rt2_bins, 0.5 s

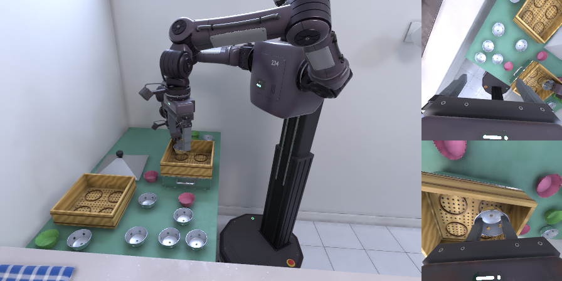R 421 -244 129, -24 5 -97, -26 -97 2, 40. L 560 136 396, 0 0 -100, 0 -100 0, 110. Base. Camera 764 715 715, -41 -78 -47, -89 46 3

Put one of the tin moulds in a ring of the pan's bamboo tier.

0 128 129 121 128 128 128 158 128 128 128 128 128 128 0 128 128 128
